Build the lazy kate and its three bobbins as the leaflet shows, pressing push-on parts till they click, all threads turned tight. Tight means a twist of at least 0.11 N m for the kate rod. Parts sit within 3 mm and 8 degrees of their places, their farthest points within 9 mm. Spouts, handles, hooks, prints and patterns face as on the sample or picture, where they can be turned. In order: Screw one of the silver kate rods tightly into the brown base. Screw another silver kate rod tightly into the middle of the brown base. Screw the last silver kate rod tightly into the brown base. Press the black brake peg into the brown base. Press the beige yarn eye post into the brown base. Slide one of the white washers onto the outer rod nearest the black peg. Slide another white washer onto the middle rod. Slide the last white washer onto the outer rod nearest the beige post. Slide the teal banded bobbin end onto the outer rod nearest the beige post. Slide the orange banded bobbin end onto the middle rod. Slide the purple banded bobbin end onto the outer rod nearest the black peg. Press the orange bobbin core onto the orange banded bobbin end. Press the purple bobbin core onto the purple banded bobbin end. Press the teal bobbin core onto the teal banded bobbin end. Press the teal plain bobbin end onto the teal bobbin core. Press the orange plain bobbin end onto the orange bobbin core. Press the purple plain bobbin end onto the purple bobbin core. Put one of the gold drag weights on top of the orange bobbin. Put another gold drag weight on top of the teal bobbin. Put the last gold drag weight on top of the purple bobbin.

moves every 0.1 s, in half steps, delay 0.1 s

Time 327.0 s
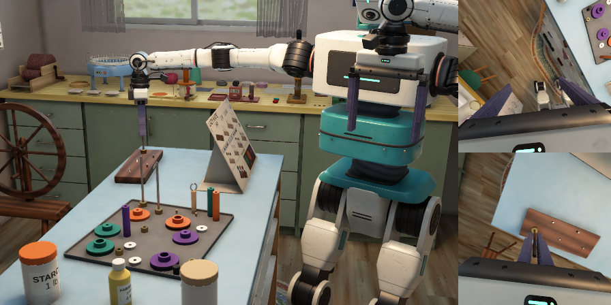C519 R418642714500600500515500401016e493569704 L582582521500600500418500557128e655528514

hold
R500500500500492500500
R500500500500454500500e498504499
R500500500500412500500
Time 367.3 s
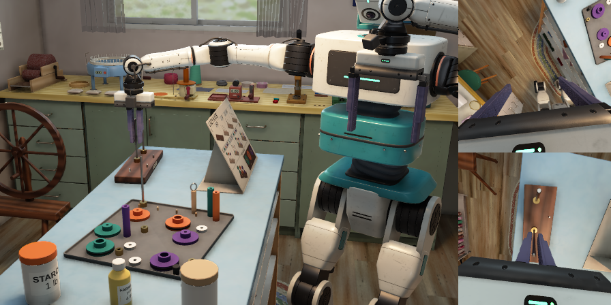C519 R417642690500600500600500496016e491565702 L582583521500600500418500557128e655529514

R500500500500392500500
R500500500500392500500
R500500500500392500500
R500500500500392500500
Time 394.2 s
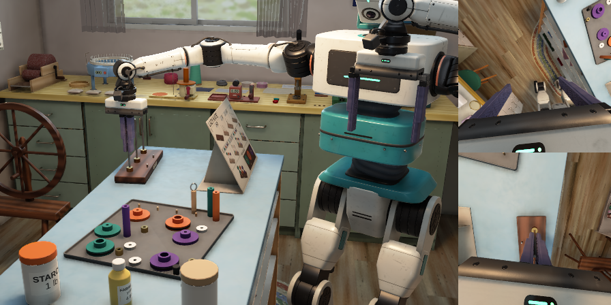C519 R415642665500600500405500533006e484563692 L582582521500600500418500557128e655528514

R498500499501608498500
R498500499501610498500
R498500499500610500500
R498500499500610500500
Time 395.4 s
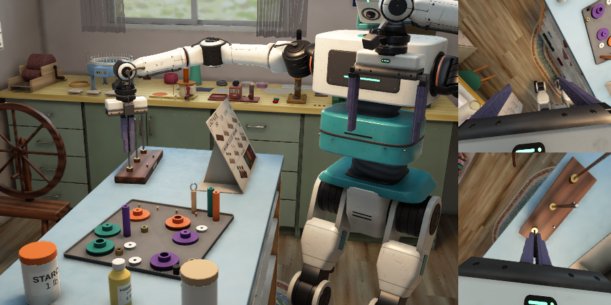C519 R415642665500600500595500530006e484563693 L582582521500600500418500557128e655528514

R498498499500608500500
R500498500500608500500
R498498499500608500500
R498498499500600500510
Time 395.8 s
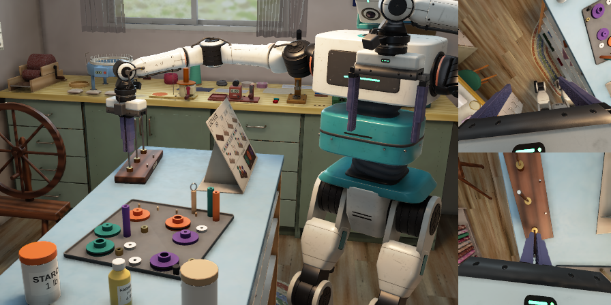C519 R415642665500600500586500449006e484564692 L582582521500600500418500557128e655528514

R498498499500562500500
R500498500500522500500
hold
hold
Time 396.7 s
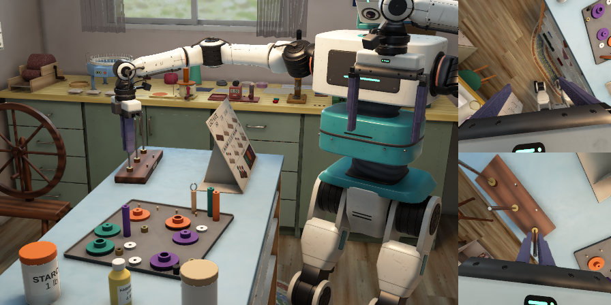C519 R415642666500600500565500424016e484564692 L582583521500600500418500557128e655528514

R500500500500394500500
R500500500500392500500
R500502500500392500500
R500502500500392500500
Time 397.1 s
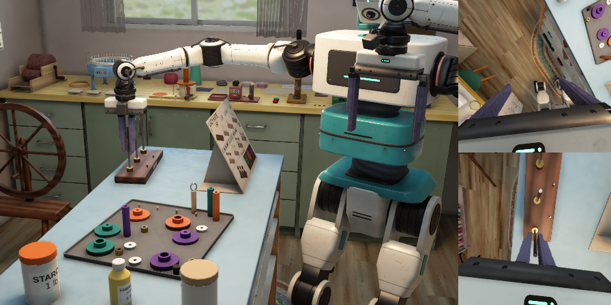C519 R415642665500600500600500496016e484564692 L582583521500600500418500557128e655528514

R500500500498392499500
R500498500498392499500
R500500500500392500500
R500500500500392500500
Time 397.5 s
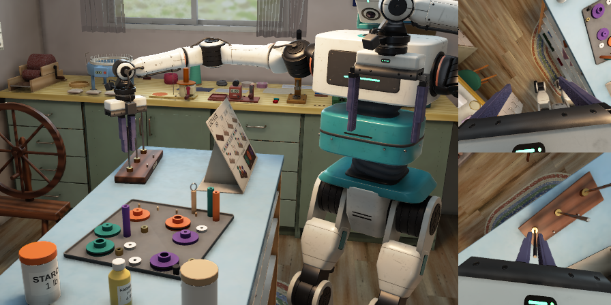C519 R415642665501600499571500571016e484564692 L582583521500600500418500557128e655528514

R500500500500392500500
R500500500499392502500
R500500500499392502500
R500500500500392500500
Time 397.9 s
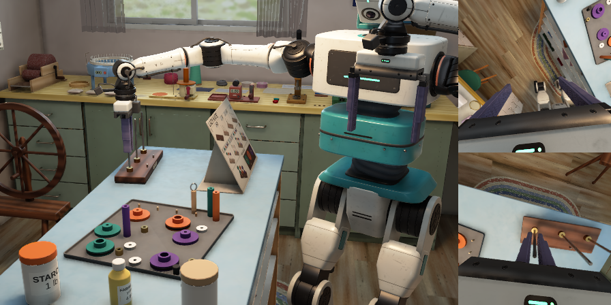C519 R415642666500600500495500600016e484564692 L582583521500600500418500557128e655528514

R500500500498392499500
R500500500498392499500
R499500502500392500500
R500500500500392500500
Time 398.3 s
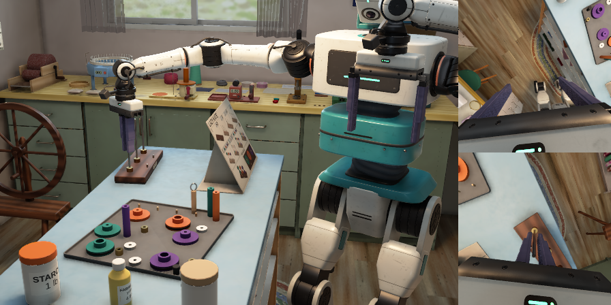C519 R415642666500600500423501563016e484564692 L582582521500600500418500557128e655528514

R500500500500392500500
R500500500500398500500
R500500500500438500500
R500500500500480500500
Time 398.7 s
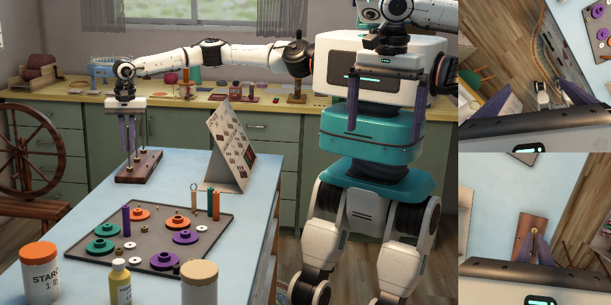C519 R415642666500600500400500492016e484564692 L582583521500600500418500557128e655528514

hold
R500500500500500500484
hold
hold
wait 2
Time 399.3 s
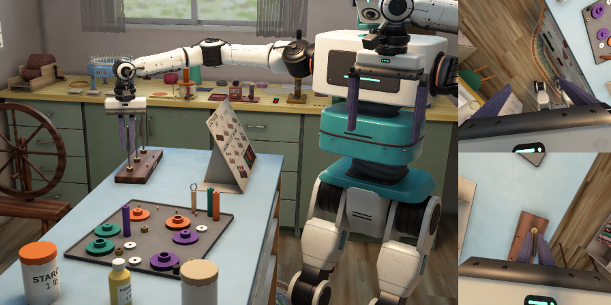C519 R415642666500600500401500488010e484564692 L582583521500600500418500557128e655528514

hold
R498500499500508500500
R498500499500546500500
R498500499500588500500
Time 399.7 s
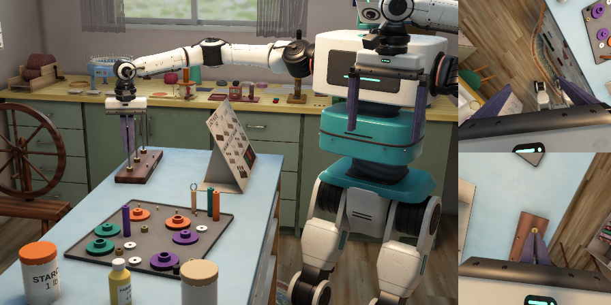C519 R415642666500600500400500496006e484564693 L582582521500600500418500557128e655528514

R498500499500606500500
R498500499500608500500
R498500499500608500500
R498500499500610500500
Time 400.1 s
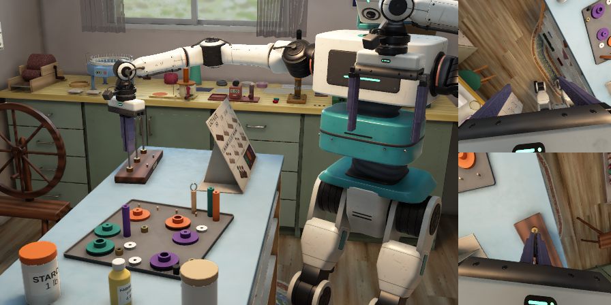C519 R415642666500600500427500568006e484564692 L582582521500600500418500557128e655528514

R498500499500610500500
R498500499500608500500
R498500499500608500500
R498500499500608500500
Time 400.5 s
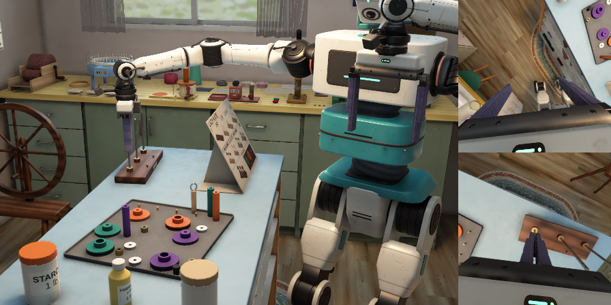C519 R415642665500600500502500600006e484564693 L582582521500600500418500557128e655528514

R497500501500608500500
R497500501500608500500
R497500501500608500500
R498500499500610500500
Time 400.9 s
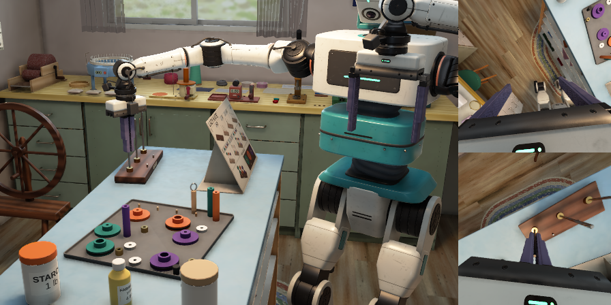C519 R415642665500600500575500566006e484564692 L582583521500600500418500557128e655528514

R497500501500610500500
R497500501500608500500
R497500501501608498500
R499500502501608498500
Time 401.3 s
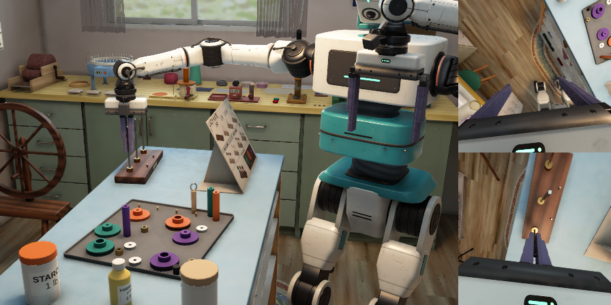C519 R415642665500600500599500488006e484564692 L582583521500600500418500557128e655528514

R499500502500608500500
R499498502501600498510
R500498500501562498500
hold
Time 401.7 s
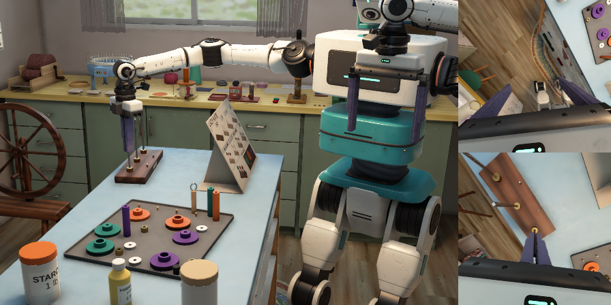C519 R415642665500600500564500423006e484564692 L582583521500600500418500557128e655528514

hold
R500500500
R500502500500500500500
R500500500500492500500
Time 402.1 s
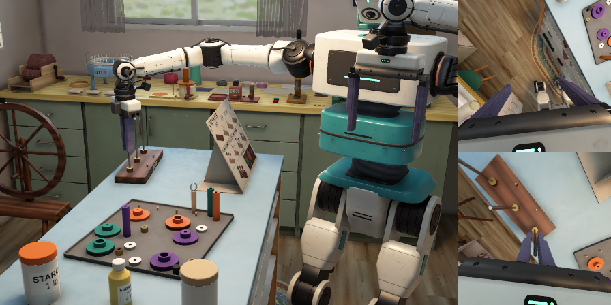C519 R415642665500600500561500421016e484564692 L582582521500600500418500557128e655528514

R502500501500454500500
R500500500500412500500
R500500500500396500500
R500500500500392500500
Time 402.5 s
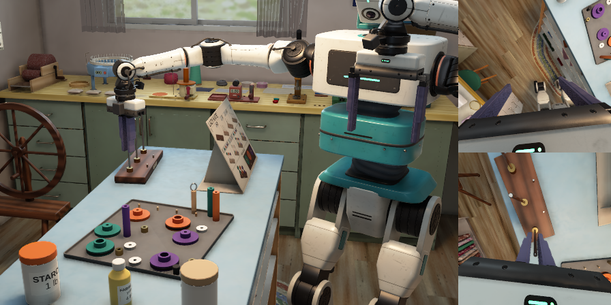C519 R415642666500600500590500456016e484564692 L582583521500600500418500557128e655528514

R500500500500392500500
R500500500500392500500
R500502500500392500500
R500500500500392500500
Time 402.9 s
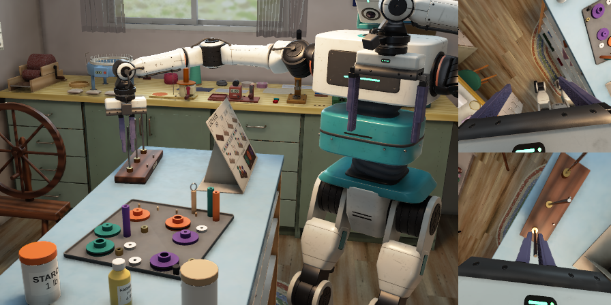C519 R415642666500600500593500536016e484564692 L582583521500600500418500557128e655528514

R500500500498392499500
R500500500498392499500
R500500500500392500500
R500500500499392502500
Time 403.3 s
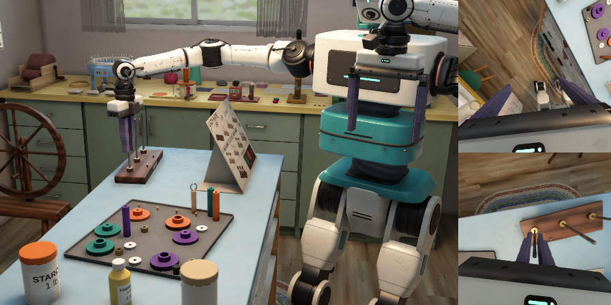C519 R415642666501600500536500593016e484565692 L582583521500600500418500557128e655528514

R500500500500392500500
R500500500500392500500
R501500498498392499500
R500500500500392500500
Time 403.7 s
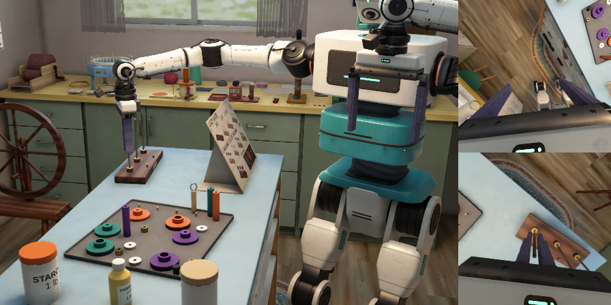C519 R415642665501600500455500589016e484565692 L582583521500600500418500557128e655528514

R500500500500392500500
R500500500498392499500
R499500502498392499500
R500500500500398500500
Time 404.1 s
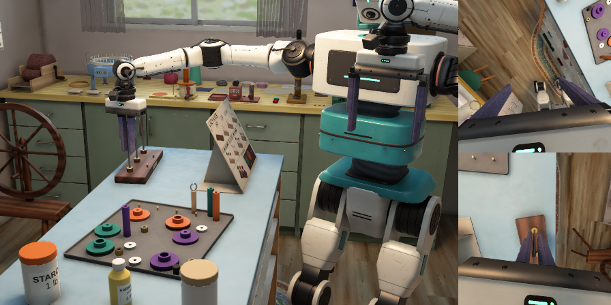C519 R415642665501600500404501527016e484565692 L582583521500600500418500557128e655528514

R500500500500438500500
R500500500500480500500
hold
R500500500500500500484
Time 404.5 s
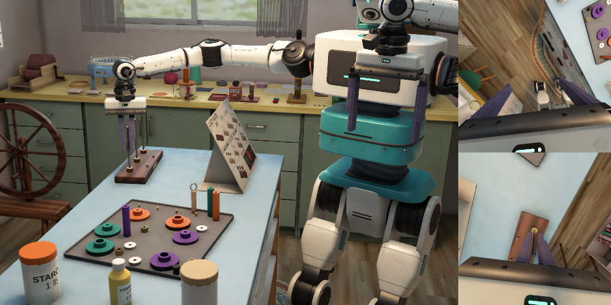C519 R415642665501600500401501488016e484565692 L582583521500600500418500557128e655528514

hold
hold
hold
hold
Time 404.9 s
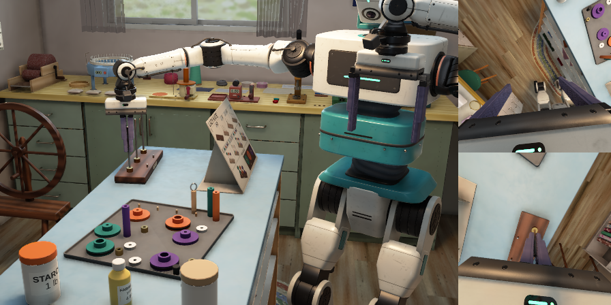C519 R415642666500600500401500488006e484564692 L582582521500600500418500557128e655528514

hold
R498500499500546500500
R498500499500590500500
R498500499500604500500
R498500499500606500500
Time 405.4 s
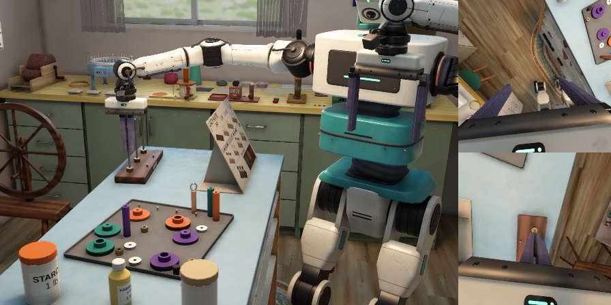C519 R415642666500600500402500522006e484564693 L582582521500600500418500557128e655528514

R498500499500608500500
R498500499500608500500
R498500499500606500500
R498500499500606500500
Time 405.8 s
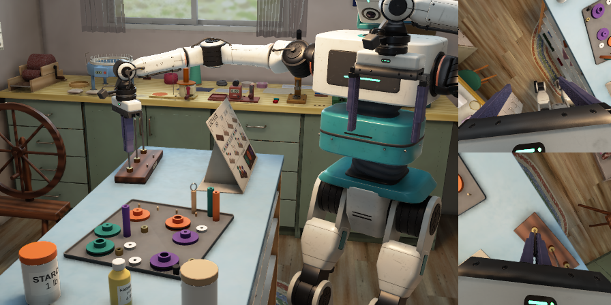C519 R415642666500600500449500586006e484564693 L582582521500600500418500557128e655528514

R498500499500606500500
R498500499500606500500
R498500499500606500500
R497500501500606500500
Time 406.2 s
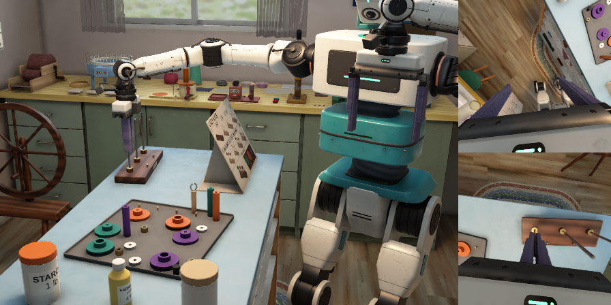C519 R415642665500600500528500596006e484564693 L582582521500600500418500557128e655528514

R497500501500606500500
R498500499500606500500
R498500499500606500500
R498500499500606500500
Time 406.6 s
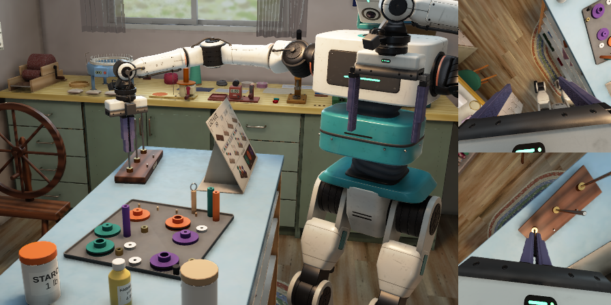C519 R415642665500600500589500546006e484564693 L582583521500600500418500557128e655528514

R500500500500606500500
R498500499500606500500
R498500499500608500500
R498500499500602500500
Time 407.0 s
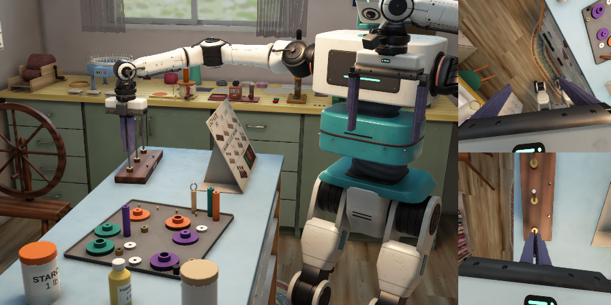C519 R415642666500600500595500468006e484564693 L582582521500600500418500557128e655528514

R498500499500574500500
R498500499500542500500
R499500502500518500500
hold
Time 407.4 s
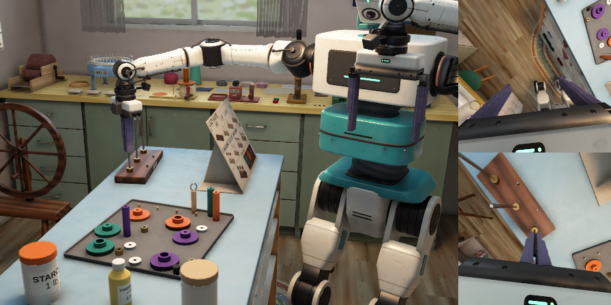C519 R415642665500600500563500422006e484564692 L582582521500600500418500557128e655528514

hold
R500500500500502500514
hold
hold
hold
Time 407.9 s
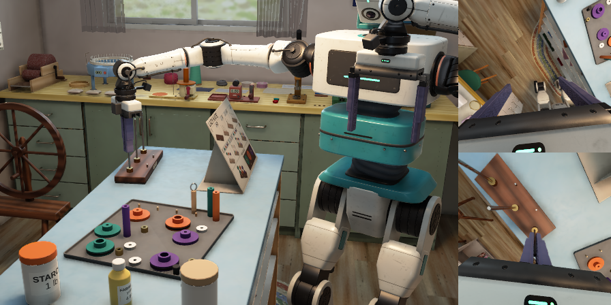C519 R415642665500600500561500421006e484564693 L582583521500600500418500557128e655528514

hold
R500500500
hold
hold
R500480500
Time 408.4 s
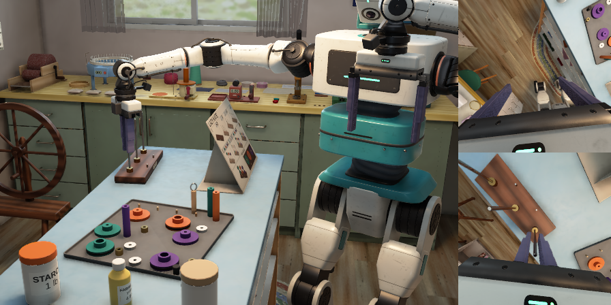C519 R415642666500600500561500421020e484564693 L582583521500600500418500557128e655528514

R500456500
R500430500
R501410498501498498500
R501406485501490498500
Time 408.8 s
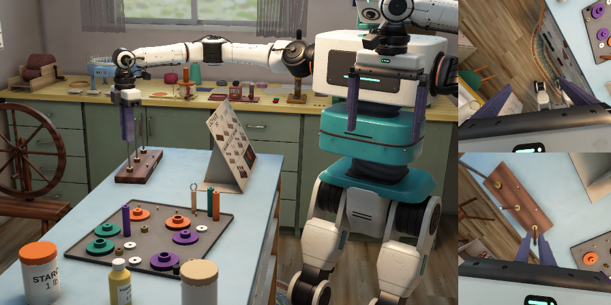C519 R415630665500600500561500421020e485562693 L582582521500600500418500557128e655528514

R503418473501480498500
R505452462503472497500
R507486451503466497500
R504506446503462497500e486514467
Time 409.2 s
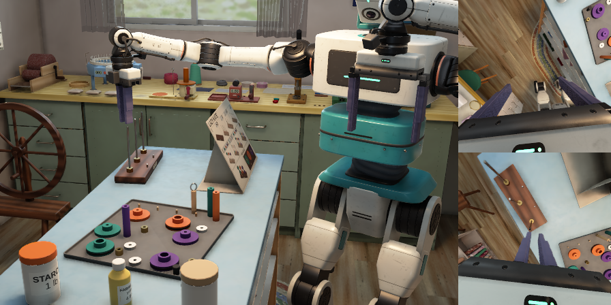C519 R416615659501600501573500432020e482566688 L582582521500600500418500557128e655528514

R504510446503462497500e487512466
R506508447503462499500
R505510449503462499500
R505510449503464499500
